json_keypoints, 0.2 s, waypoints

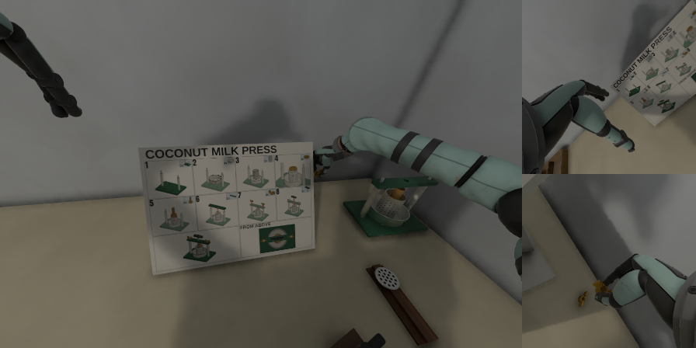R 682 -328 129, 1 1 -100, 96 29 1, 7, tips 13 23 104, 14 47 105, 5 38 53. L 426 147 391, 0 0 -100, -100 0 0, 81, tips 13 10 103, 18 -89 104, 3 -90 105. Base. Camera 238 -20 453, 80 -20 -57, -20 -98 6
{"right": {"points": [681.1, -328.8, 249.0, 669.3, -332.1, 128.9, 695.3, -324.3, 129.2], "thumb": [13.0, 22.6, 104.3], "index": [13.8, 46.8, 105.2], "middle": [5.1, 37.7, 53.1]}, "left": {"points": [426.2, 146.5, 511.0, 375.7, 146.5, 391.0, 476.3, 146.6, 390.9], "thumb": [12.7, 10.3, 103.3], "index": [17.8, -89.1, 104.3], "middle": [3.4, -89.6, 105.2]}, "base": [0.0, 0.0, 0.000]}

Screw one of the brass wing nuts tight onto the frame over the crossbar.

{"right": {"points": [669.8, -341.1, 258.1, 661.0, -342.0, 138.0, 680.8, -339.3, 138.2], "thumb": [13.8, 32.0, 101.6], "index": [15.2, 37.5, 101.8], "middle": [5.1, 37.7, 53.0]}, "left": {"points": [425.6, 146.0, 511.2, 375.2, 146.1, 391.2, 475.8, 146.2, 391.1]}, "base": [-0.2, -0.2, 0.000]}
